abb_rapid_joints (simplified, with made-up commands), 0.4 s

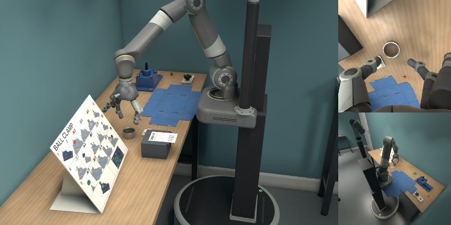R joints -17 19 20 111 -25 60 50, 461 272 93, 0 -1 -100, 91 -42 0, 71, tips 0 -48 175, 30 124 157, 0 46 177, -30 125 157. Torso joints 667. Base. Camera -110 1823 953, 21 -87 -45, -97 -23 -1
MoveAbsJ [-17.1,18.9,20.0,111.4,-24.9,60.1,50.1], v10, fine, tool0;
g_MoveTo 70.8;
Set_thumb [0.0,-48.3,175.1];
Set_index [30.3,124.2,157.3];
Set_middle [0.0,45.8,177.2];
Set_ring [-30.3,124.5,157.0];
Set_torso [667.0];
Set_base [0.0,0.0,0.0];

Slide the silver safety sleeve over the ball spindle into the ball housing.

MoveAbsJ [-17.0,21.1,21.8,111.0,-26.0,58.1,53.4], v60, fine, tool0;
g_MoveTo 70.7;
Set_thumb [0.0,-48.4,175.0];
Set_index [30.3,123.9,157.6];
Set_middle [0.0,45.7,177.3];
Set_ring [-30.3,124.3,156.9];
Set_base [0.1,0.0,0.0];
